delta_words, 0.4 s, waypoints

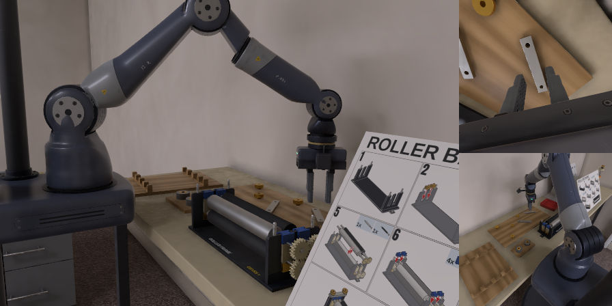R 218 274 968, -1 100 0, 100 1 -5, 31. Base. Camera 337, 0 17 99, 100 0 0

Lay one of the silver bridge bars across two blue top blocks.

R left 1 down 38 near 1 tipaway 0 B500500500
